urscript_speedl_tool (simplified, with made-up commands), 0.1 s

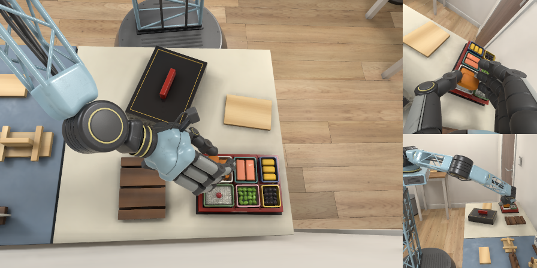R 75 608 143, 77 64 -3, 27 -37 -89, 32, tips 0 -29 176, 30 26 178, 0 26 178, -30 30 178. Camera 703, 7 94 32, 100 -7 0

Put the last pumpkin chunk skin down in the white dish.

speedl(in_tool([-0.023, -0.012, 0.018, 0.00, 0.00, 0.00]), a=5)
rq_move(206)
set_thumb([0.000, 0.000, 0.000])
set_index([0.000, 0.000, 0.000])
set_middle([0.000, 0.000, 0.000])
set_ring([0.000, 0.000, 0.000])
